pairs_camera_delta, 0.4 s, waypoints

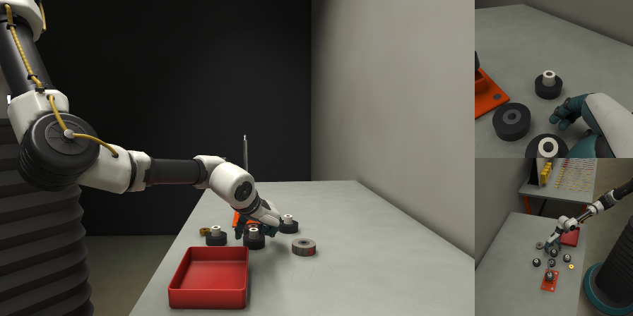R 44 191 803, -18 80 58, 91 -9 41, 73, tips 15 3 124, 24 91 125, 6 91 125, -10 41 66, -22 40 59. Base. Camera 344, -3 -99 -14

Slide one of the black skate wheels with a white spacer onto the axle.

position x=+0 y=+19 z=+4 rotation rx=+0.0 ry=+0.1 rz=-0.1 grip=-1 thumb thumb_x=+0 thumb_y=+0 thumb_z=+0 index index_x=+0 index_y=+0 index_z=+0 middle middle_x=+0 middle_y=+0 middle_z=+0 ring ring_x=+0 ring_y=+0 ring_z=+0 little little_x=+0 little_y=+0 little_z=+0 | base forward=+0 left=+0 turn_left=+0.0
